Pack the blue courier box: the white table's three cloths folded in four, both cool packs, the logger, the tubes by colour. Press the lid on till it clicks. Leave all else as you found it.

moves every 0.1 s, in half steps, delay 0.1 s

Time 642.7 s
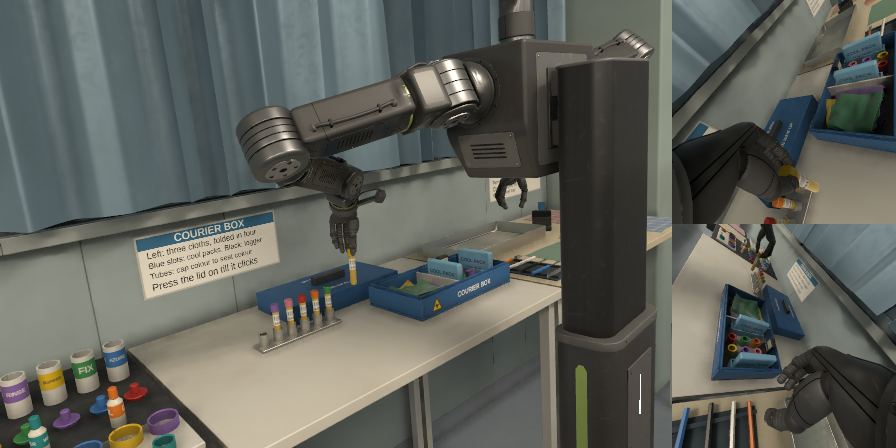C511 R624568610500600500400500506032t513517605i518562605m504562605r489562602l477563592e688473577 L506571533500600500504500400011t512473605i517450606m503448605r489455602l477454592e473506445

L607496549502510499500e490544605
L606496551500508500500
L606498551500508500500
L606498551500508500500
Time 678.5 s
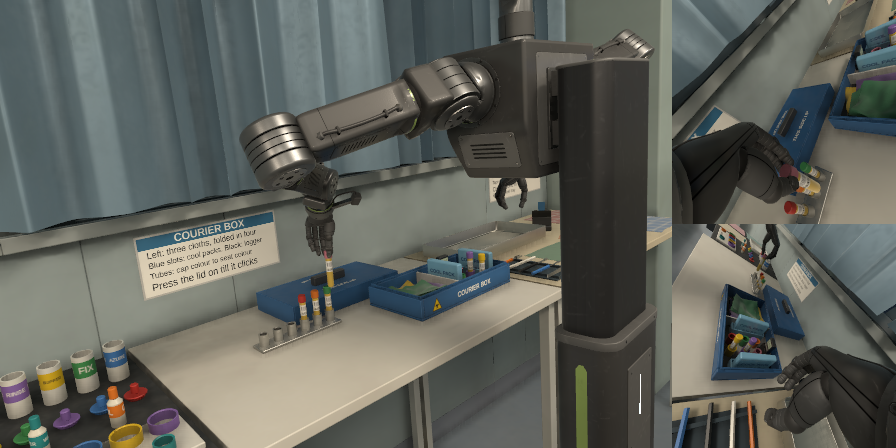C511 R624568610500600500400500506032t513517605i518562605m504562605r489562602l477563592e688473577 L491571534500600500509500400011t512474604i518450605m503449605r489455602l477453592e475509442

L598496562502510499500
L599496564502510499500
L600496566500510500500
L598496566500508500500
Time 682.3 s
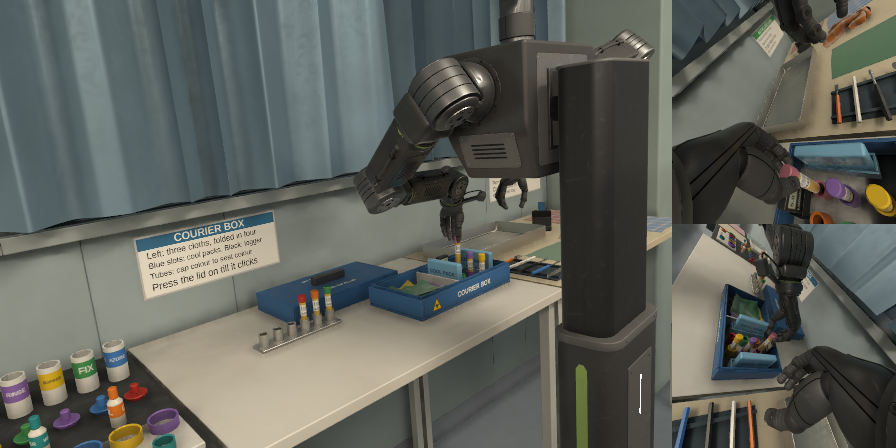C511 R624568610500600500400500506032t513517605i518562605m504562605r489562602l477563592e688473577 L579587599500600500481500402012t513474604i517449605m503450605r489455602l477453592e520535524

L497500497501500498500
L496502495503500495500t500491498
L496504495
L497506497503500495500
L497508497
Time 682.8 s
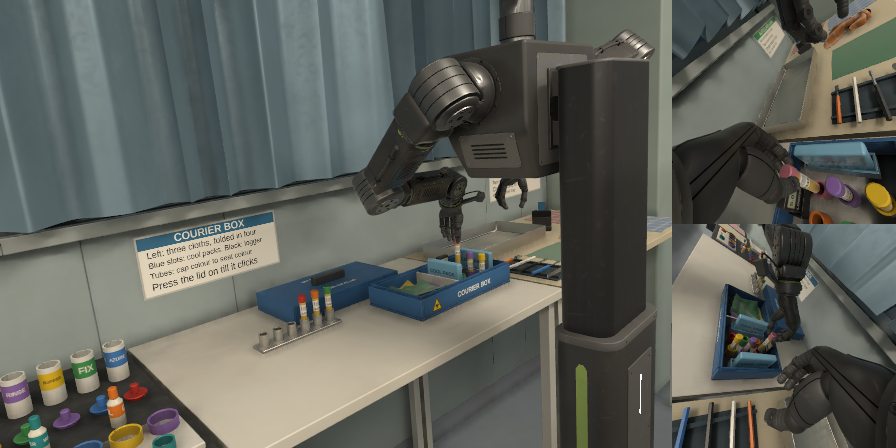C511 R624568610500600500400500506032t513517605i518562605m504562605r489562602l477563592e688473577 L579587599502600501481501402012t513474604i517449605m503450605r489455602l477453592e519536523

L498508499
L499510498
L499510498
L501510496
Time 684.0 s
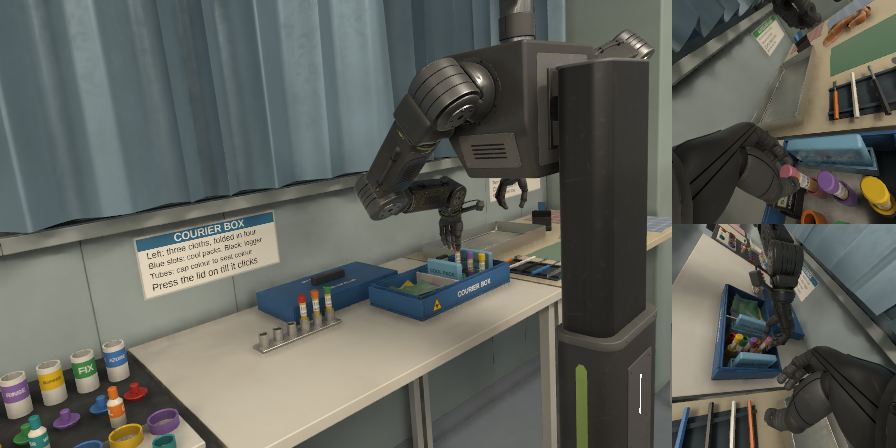C511 R624569610500600500400500506032t513517605i518562605m504562605r489562602l477563592e688473577 L579593599503600501481502402012t513474604i517449605m503449605r489455602l477453592e520539522

L499514496
L499512498t499491497i500506498
L501510498
L501508498
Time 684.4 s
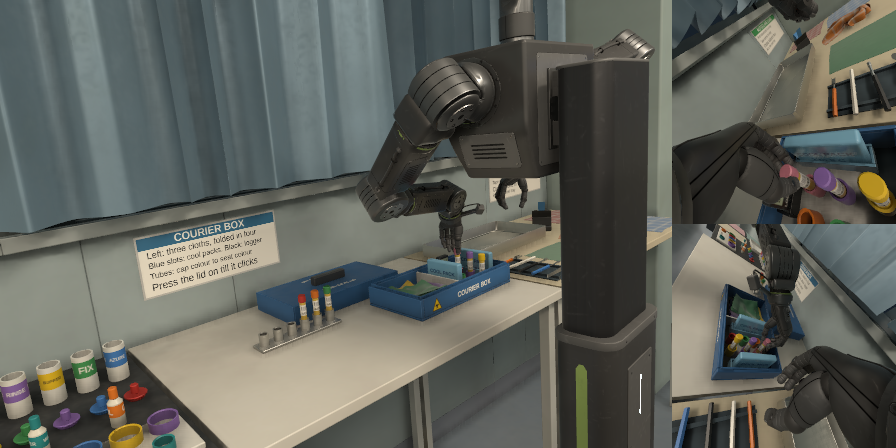C511 R624568610500600500400500506032t513517605i518562605m504562605r489562602l477563592e688473577 L578596599503600501481502402012t512474604i517450605m503449605r489455602l477453592e521540522

hold
hold
Lt502490497m501503499
hold
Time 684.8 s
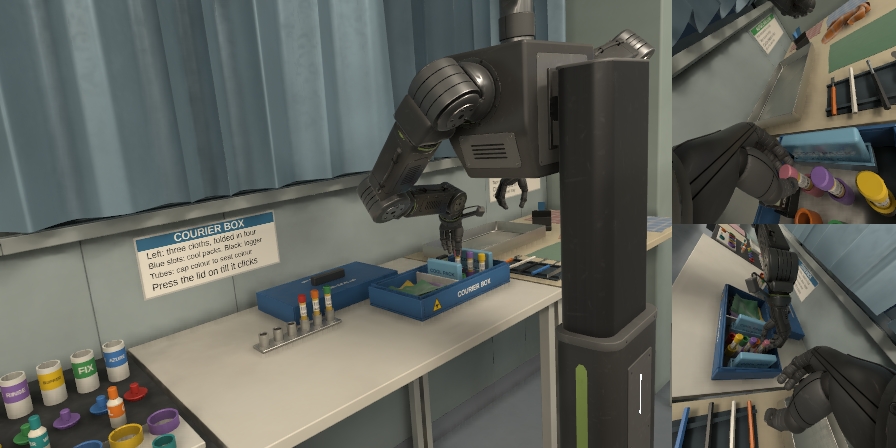C511 R624568610500600500400500506032t513517605i518562605m504562605r489562602l477563592e688473577 L579597599503600501481502402012t511474604i518450605m503449605r489455602l477453592e521540521

Li500506498
Lt501492498i500505498
Lt500497499i500502499m500501499
Lt500501500i499500500m500499500
Lt500501500i500499500m500499500r500498500l500498500
Lt500502500i500498500m500498500r500497500l500497500
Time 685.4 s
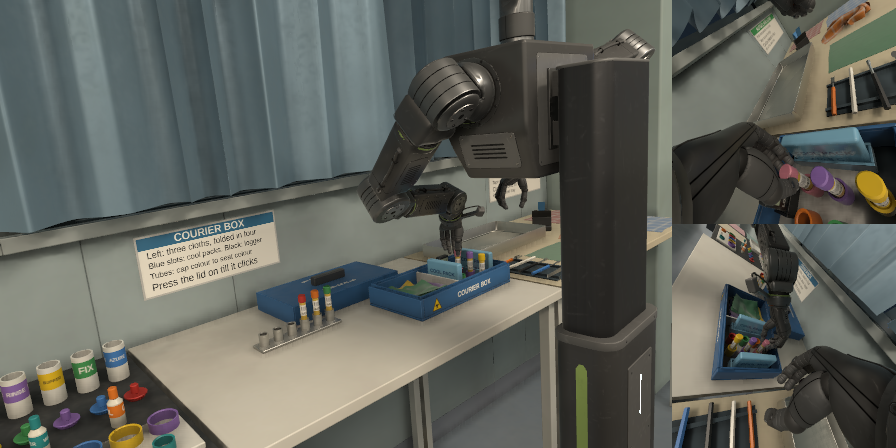C511 R624568610500600500400500506032t513517605i518562605m504562605r489562602l477563592e688473577 L579597599503600501481502402015t511476604i518449605m504448605r489454602l477453592e521540521

Lt500502500i500497500m500497500r500497500l500497500
Lt500504500i500496500m500496500r500496500l500496500
Lt501502500i500496500m500496500r500493500l500494500
Li500497500r500492500l500493500
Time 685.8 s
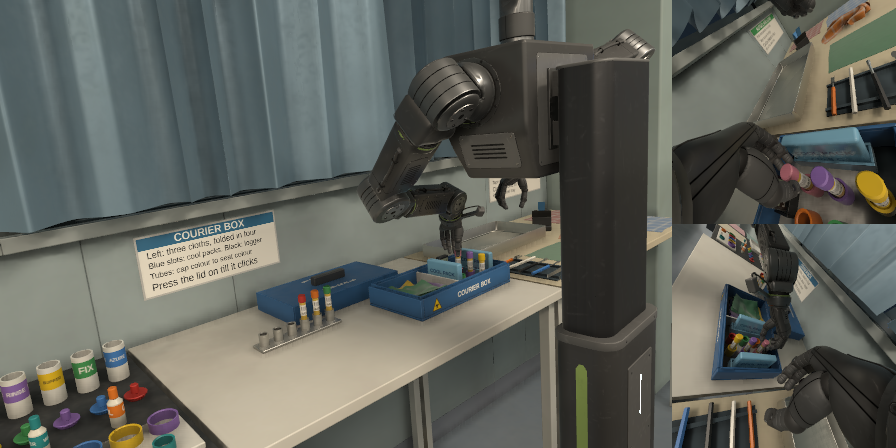C511 R624568610500600500400500506032t513517605i518562605m504562605r489562602l477563592e688473577 L579597599503600501481502402022t511479604i518444605m503444605r489449602l477448592e521540521

Li500498500r500493500l500493500
L499496498
L499486498
L497472497t500501501i500499500m500499500r500499500l499498500
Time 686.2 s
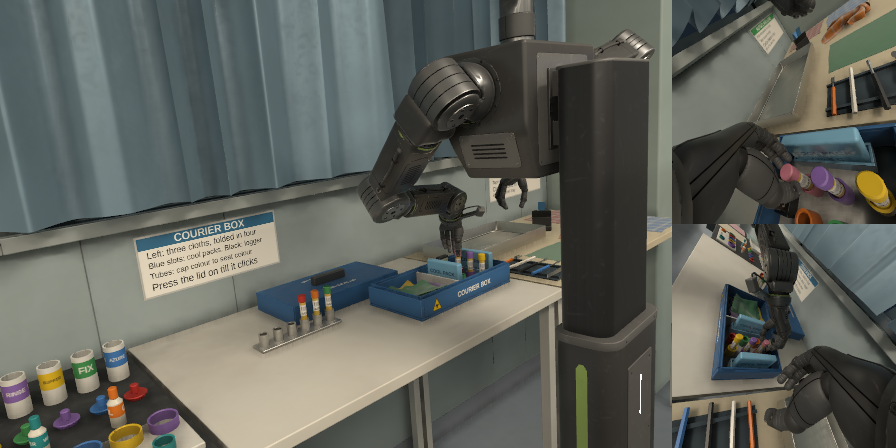C511 R624568610500600500400500506032t513517605i518562605m504562605r489562602l477563592e688473577 L579596599503600501481502402024t512479604i518443605m503442605r489442602l477441592e521540522

L489454493498498501500
L479440486499498502500t501502500i500498500m500498500r500498500l500498500
L456438474497494505500l500498500
L434446462497492505500
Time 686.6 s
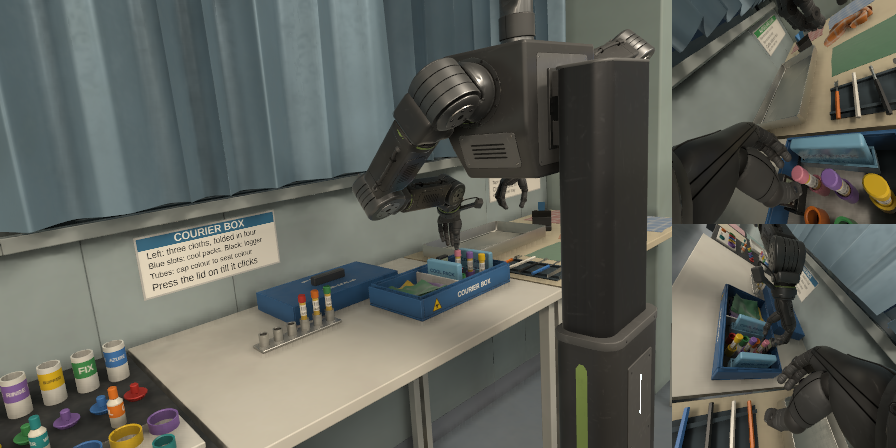C511 R624569610500600500400500506032t513517605i518562605m504562605r489562602l477563592e688473577 L576589598502600501482501402027t513481604i518441605m503441605r489440602l477439592e517538521

L418462452497490503500t500501500i500499500m500499500r500499500l500499500
L410474446499490502500t500502500i500498500m500498500r500498500l500498500
L407484443499490502500
L407488443500490500500
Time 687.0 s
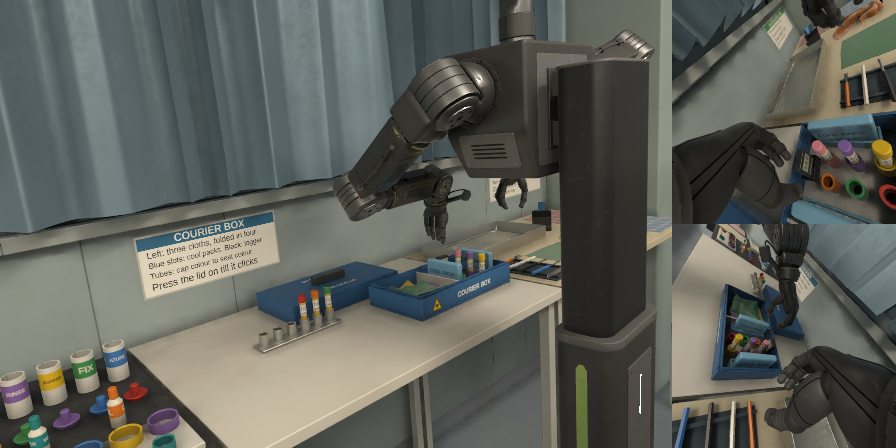C511 R624568610500600500400500506032t513517605i518562605m504562605r489562602l477563592e688473577 L563584591500600500487500401031t513482604i518439605m503439605r489438602l477437592e505537514

L407492441500490500500
L404494439500490500500t500501500i500499500m500499500r500499500l500499500e428486430
L404494437500490500500
L401494436498490501500
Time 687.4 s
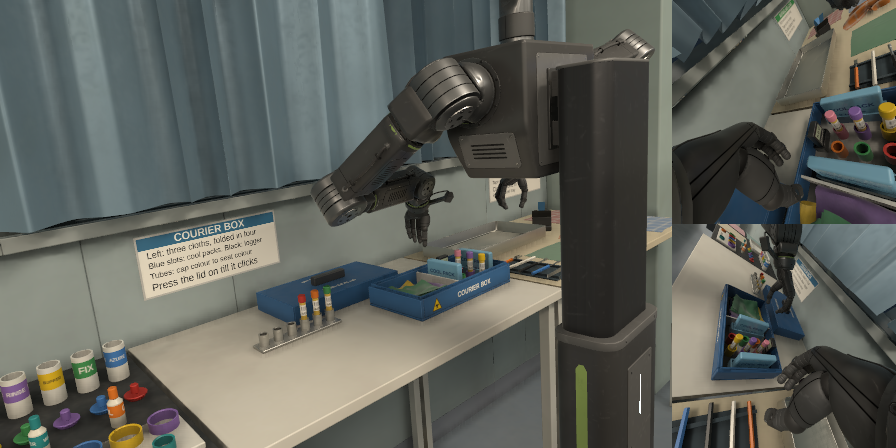C511 R624568610500600500400500506032t513517605i518562605m504562605r489562602l477563592e688473577 L548583582500600500493500400033t513483604i518438605m503438606r489438602l477436592e494535503

L403496436498490501500
L401496436498490501500
L403498436500490500500
L403498436500490500500e452472412
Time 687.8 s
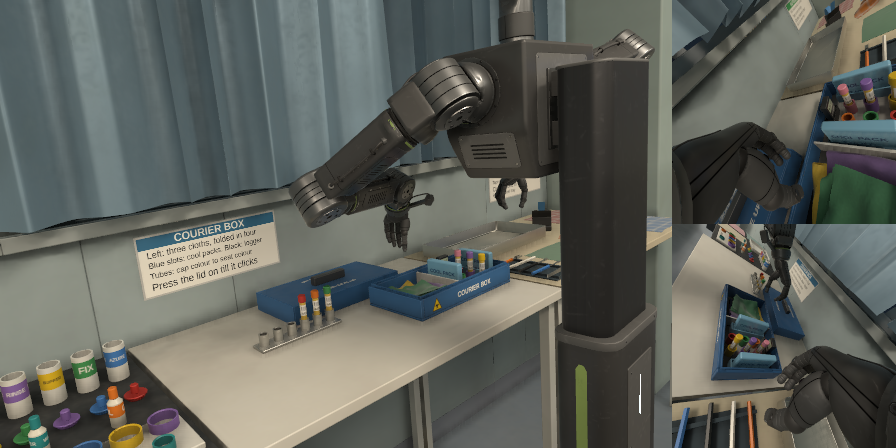C511 R624568610500600500400500506032t513517605i518562605m504562605r489562602l477563592e688473577 L533582572500600500498500400033t513483604i518438605m503438606r489437602l477436592e485533489

L403500436500488500500e457468413
L404500437500488500500
L404500437500488500500
L403500436498488501500
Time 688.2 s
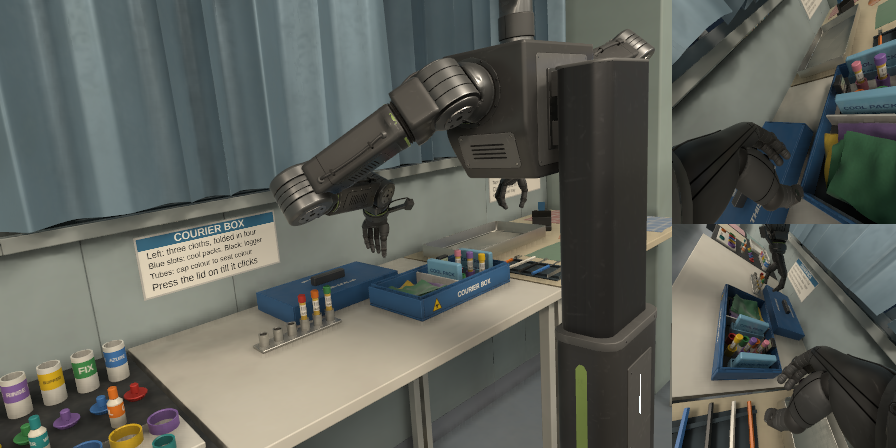C511 R624568610500600500400500506032t513517605i518562605m504562605r489562602l477563592e688473577 L518582563501600500504500400033t513483604i518438605m503438606r489437602l477436592e479528476

L403502436498488501500
L403504436500488500500
L403506436500488500500
L403506436501488502500
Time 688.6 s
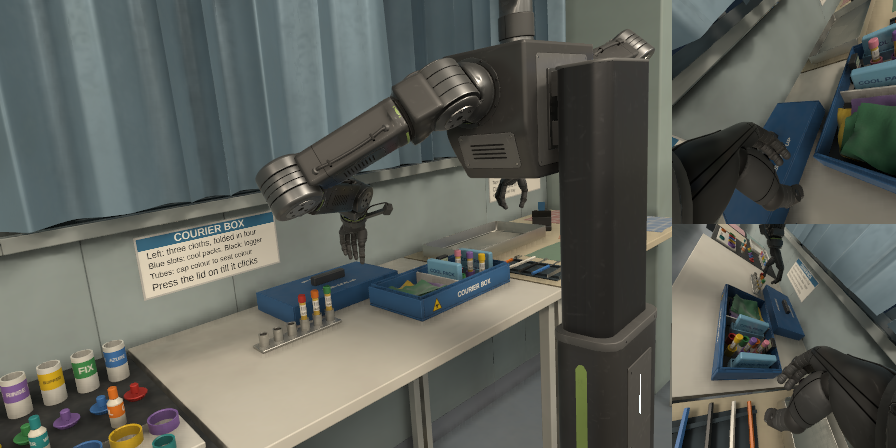C511 R624568610500600500400500506032t513517605i518562605m504562605r489562602l477563592e688473577 L503583553501600500511500401033t513483604i518438605m503438606r489437602l477436592e476523462

L403506436501488502500
L404508437500488500500e495458435
L406510439500490500500
L407512443500492500500
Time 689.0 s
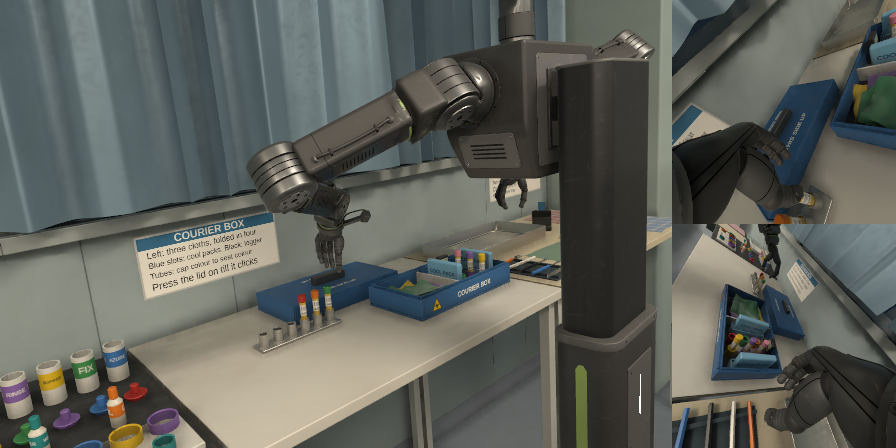C511 R624568610500600500400500506032t513517605i518562605m504562605r489562602l477563592e688473577 L488584543500600500517500401033t513483604i518438605m503438606r489437602l477436592e475516451

L408516445
L411522448
L422536457
L438550467
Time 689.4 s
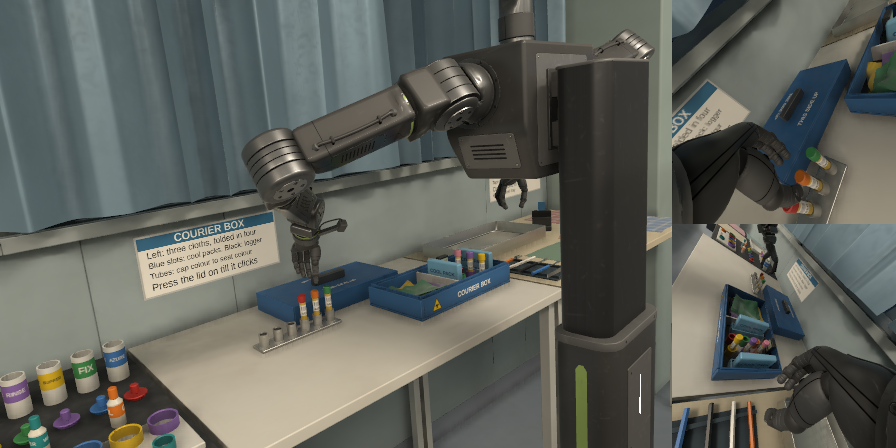C511 R624568610500600500400500506032t513517605i518562605m504562605r489562602l477563592e688473577 L474587535501600500519500402033t513483604i518438605m503438606r489437602l477436592e475512445

L460556479
L478552488
L492536494
hold
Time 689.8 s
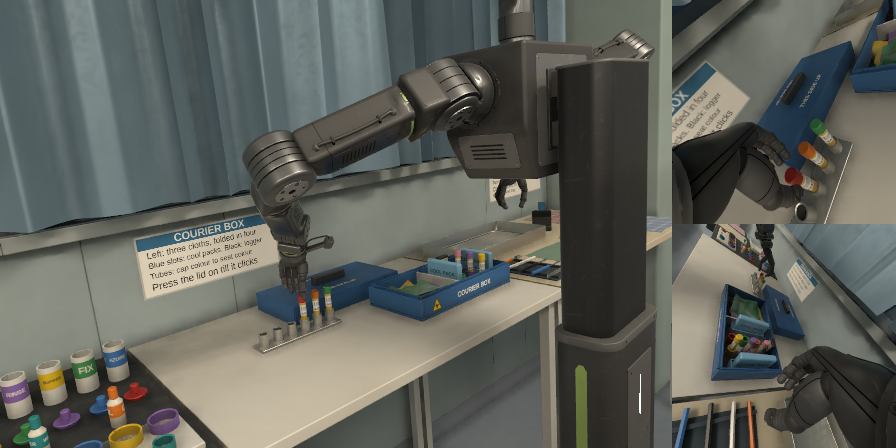C511 R624568610500600500400500506032t513517605i518562605m504562605r489562602l477563592e688473577 L469596533501600500519500402033t513483604i518438605m503438606r489437602l477436592e476514445

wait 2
L499500498
hold
Lt500498500i500502500m500503500r500503500l500502500
Lt500495500i500505500m500506500r500505500l500504500
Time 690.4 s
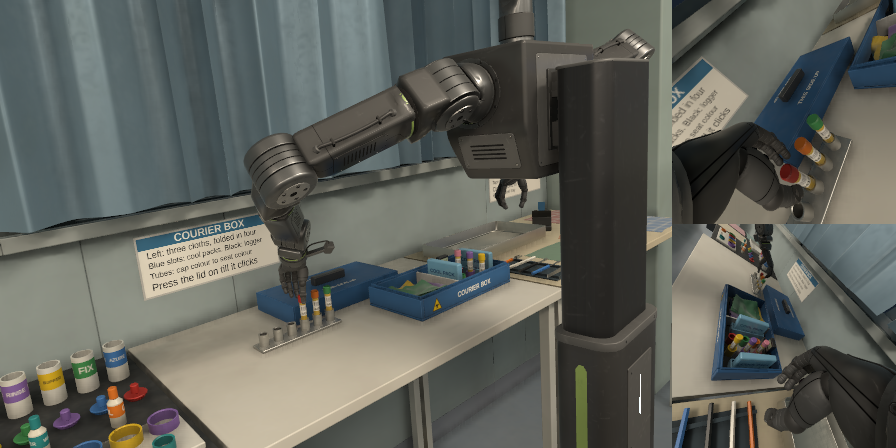C511 R624568610500600500400500506032t513517605i518562605m504562605r489562602l477563592e688473577 L469597533500600500519500402033t513483604i518438605m503438606r489437602l477436592e476515446

Lr500505500l500504500
Lt500496500i500505500m500506500r500506500l500504500
Lt500496500i500505500m500506500r500506500l500505500
Li500505500m500506500r500506500l500505500
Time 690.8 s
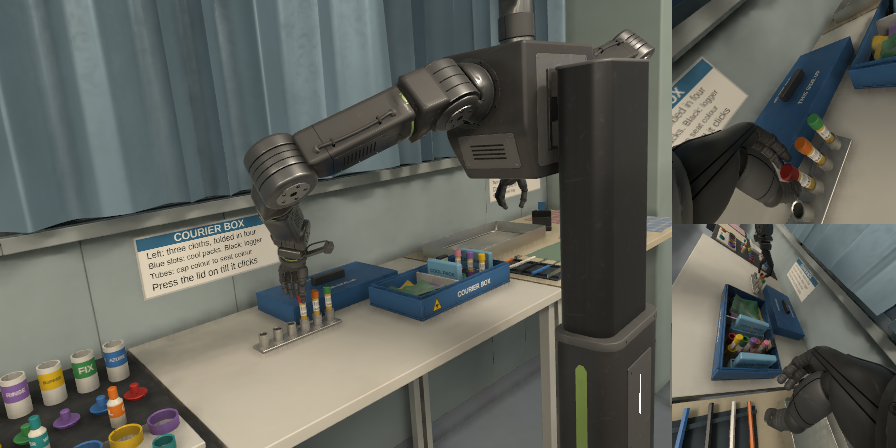C511 R624568610500600500400500506032t513517605i518562605m504562605r489562602l477563592e688473577 L469597533500600500519500402021t513478604i518444605m503445606r489444602l477441592e476515446

Lt500496500i500505500m500506500r500506500l500505500
Lt500496500i500505500l500505500
Lt500499500i500501500m500501499r500504500l500507500
Lt500493498i500503499m500502498r500504500l500506500
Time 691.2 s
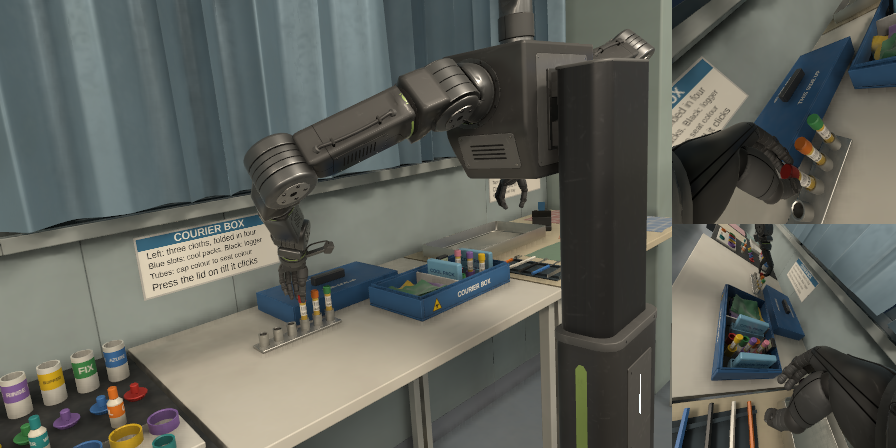C511 R624568610500600500400500506032t513517605i518562605m504562605r489562602l477563592e688473577 L469597533500600500519500402014t513476605i518449606m503450606r489451602l477447592e476515446

Lt501487496i499505498m500503498
Lt501486495i499507497m500504498
Lt501490497i499506498
Lt500492498m500505499r500501500l500502500
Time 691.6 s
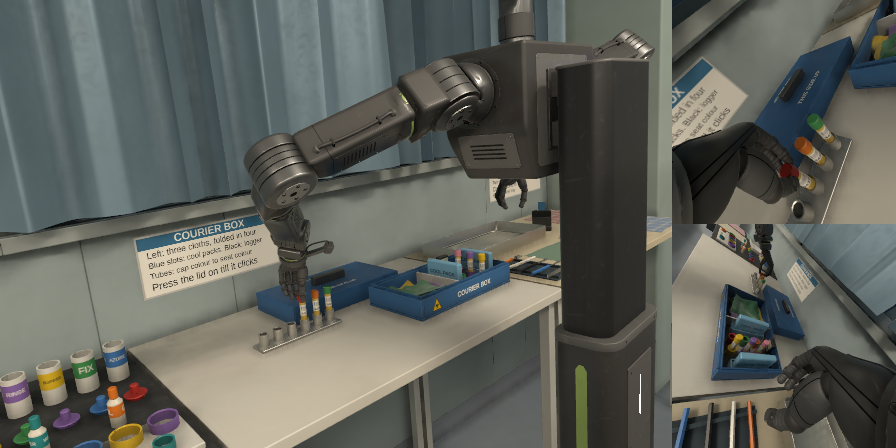C511 R624568610500600500400500506032t513517605i518562605m504562605r489562602l477563592e688473577 L469597533500600500519500402012t513473604i517448605m503450605r489455602l477452592e476515446

Li500507498
hold
Lt501491497i500506498
hold
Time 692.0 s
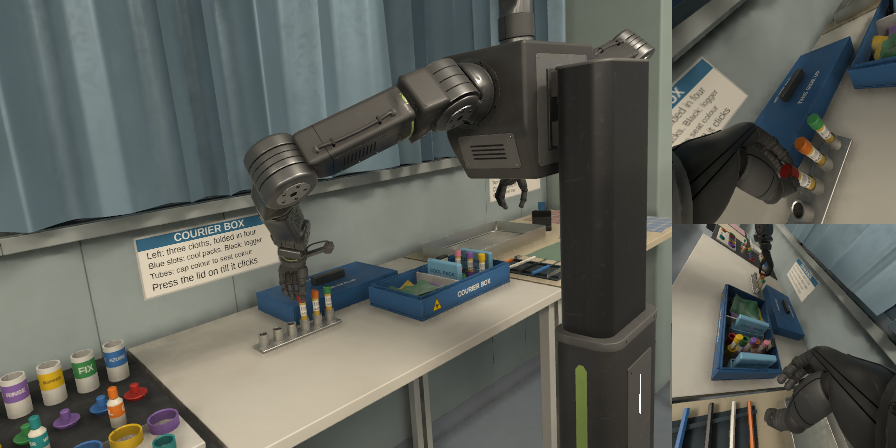C511 R624568610500600500400500506032t513517605i518562605m504562605r489562602l477563592e688473577 L469597533500600500519500402012t513475604i518449605m503451606r489455602l477454592e476515446

hold
hold
hold
L502500499
hold
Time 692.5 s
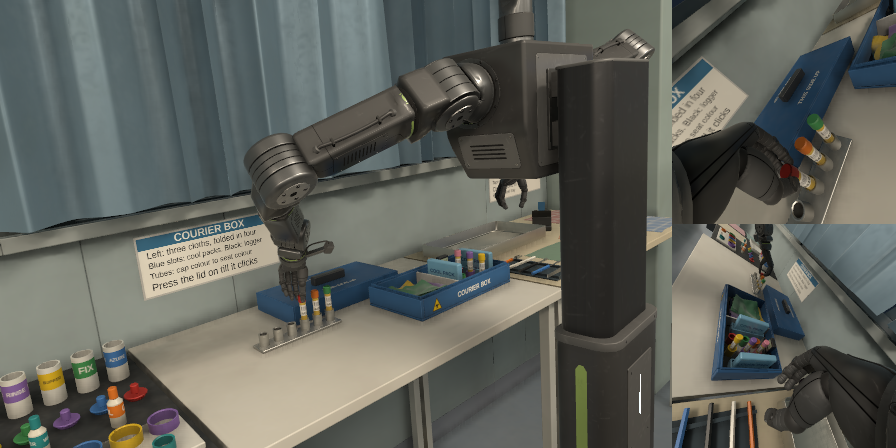C511 R624568610500600500400500506032t513517605i518562605m504562605r489562602l477563592e688473577 L469597533500600500519500402012t513475604i518449605m503451606r489455602l477454592e476515446

hold
hold
L502498499
L502494499
L501490498
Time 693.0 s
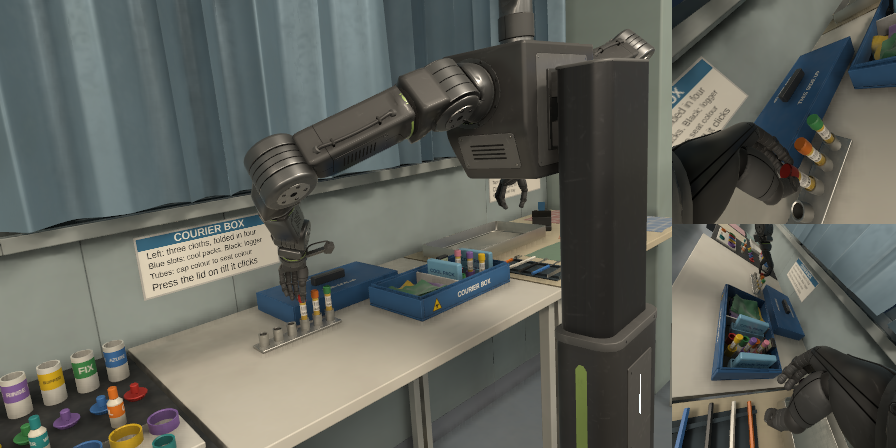C511 R624568610500600500400500506032t513517605i518562605m504562605r489562602l477563592e688473577 L469597533500600500519500402012t513474604i518449605m503451606r489455602l477454592e476515446

L501486498t500490497m501504498
L501484498
L501482498
L502482499
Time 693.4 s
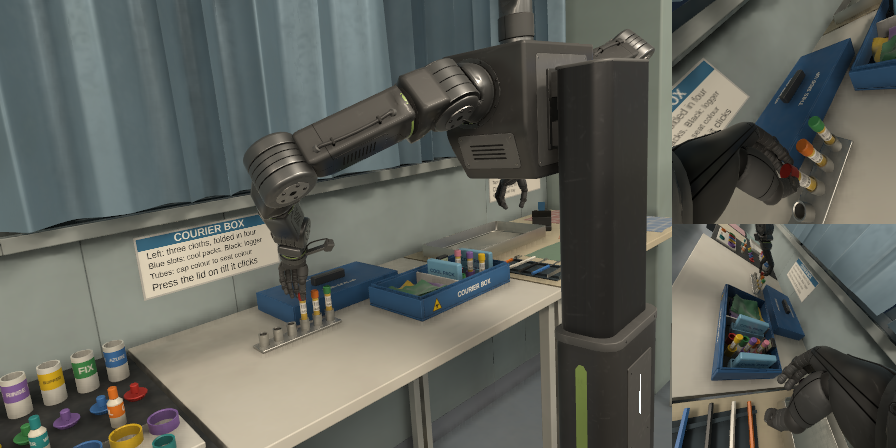C511 R624568610500600500400500506032t513517605i518562605m504562605r489562602l477563592e688473577 L469595533500600500519500402012t513474604i518449605m503451605r489455602l477454592e476514445

L502482499
L502482499
L501484498
L501484498
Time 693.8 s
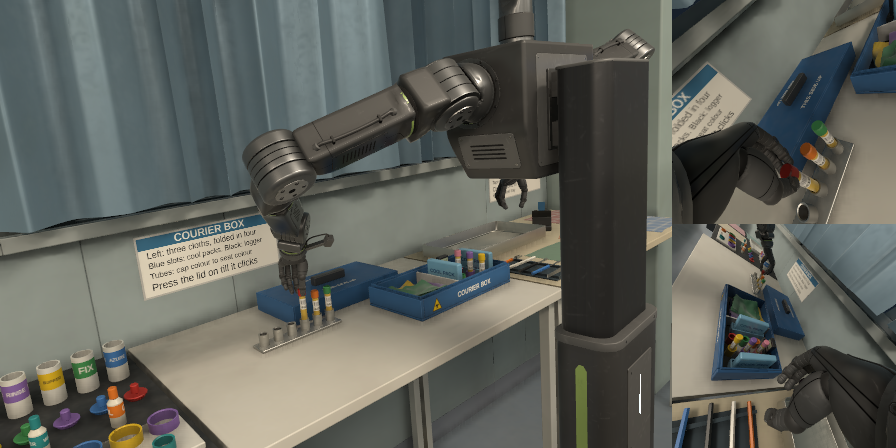C511 R624568610500600500400500506032t513517605i518562605m504562605r489562602l477563592e688473577 L469592533500600500519500402012t513474604i518449605m503451605r489455602l477454592e475513444

L501484498
L499482498
L499482498
L499482498
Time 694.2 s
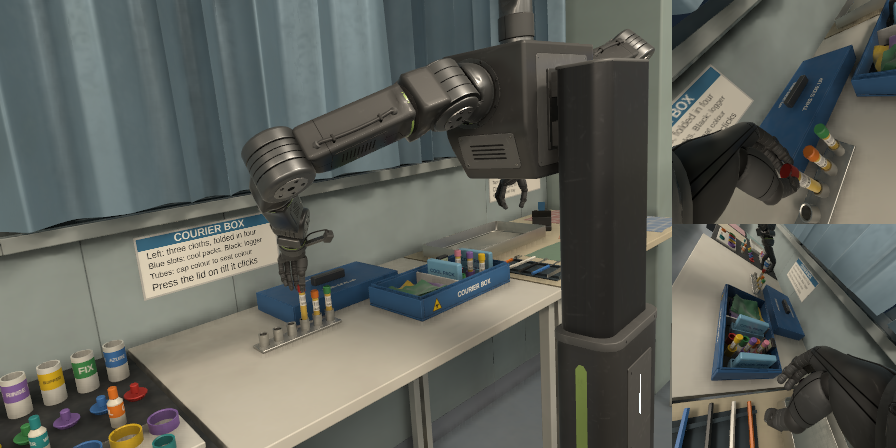C511 R624568610500600500400500506032t513517605i518562605m504562605r489562602l477563592e688473577 L469590533500600500519500402012t513474604i518449605m503451605r489455602l477454592e475512444

L501482498
L501484498
L501484498
hold
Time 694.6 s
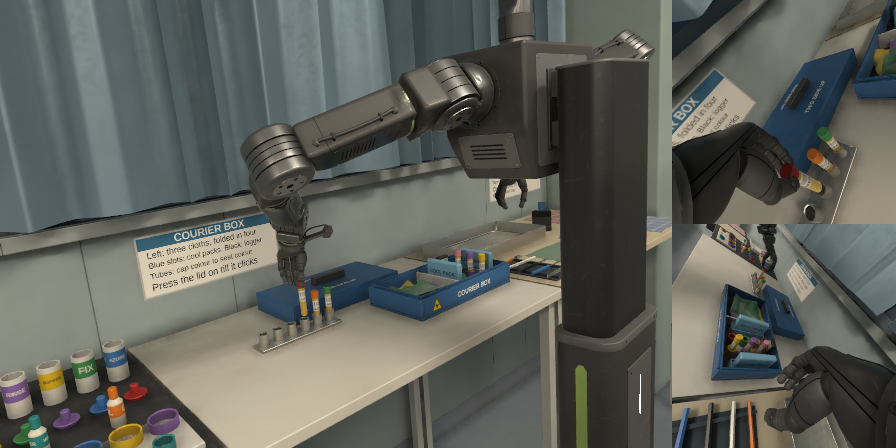C511 R624568610500600500400500506032t513517605i518562605m504562605r489562602l477563592e688473577 L469587533500600500519500402012t513474604i518449605m503451605r489455602l477454592e475511443

hold
hold
hold
L505486494
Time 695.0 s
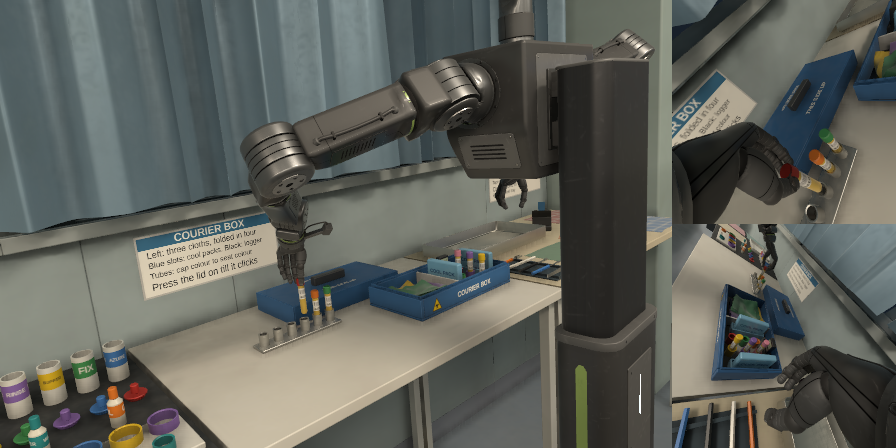C511 R624568610500600500400500506032t513517605i518562605m504562605r489562602l477563592e688473577 L469586533500600500519500402012t513474604i518449605m503451605r489455602l477454592e475510443

L510472491
L518452482
L529442479
L550438487500502500500
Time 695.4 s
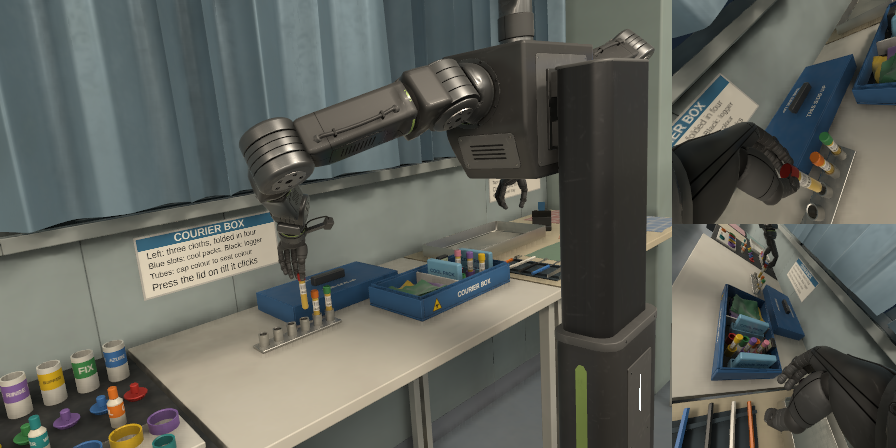C511 R624568610500600500400500506032t513517605i518562605m504562605r489562602l477563592e688473577 L471581531500600500519500402012t513474604i518449605m503451605r489455602l477454592e476508439

L571442499500506500500
L593452518500510500500t500489497i499507498m500505498e495494510
L605462529500510500500t500487497
L609474536500512500500t501486496i500508497
